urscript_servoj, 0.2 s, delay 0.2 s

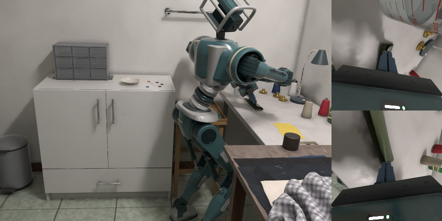R joints 74 -8 -102 97 46 -102 34, 377 90 817, 52 -17 -84, 80 -25 55, 2. L joints 69 76 -95 125 -134 47 -42, 434 276 817, 52 -17 -84, 80 -25 55, 2. Torso joints 348. Base. Camera -842 -1400 1416, 36 87 -35, 93 -37 4
servoj([1.2921, -0.1482, -1.7802, 1.6843, 0.8020, -1.7822, 0.5972]) # right
rq_move(251) # right
servoj([1.1974, 1.3258, -1.6520, 2.1825, -2.3443, 0.8184, -0.7351]) # left
rq_move(251) # left
set_torso([0.348])
set_base([0.000, 0.000, 0.0000])

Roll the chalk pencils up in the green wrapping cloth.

servoj([1.2664, -0.1898, -1.8502, 1.6733, 0.7325, -1.8068, 0.6573]) # right
rq_move(255) # right
servoj([1.1159, 1.3643, -1.6656, 2.2015, -2.5307, 0.7096, -0.6287]) # left
rq_move(255) # left
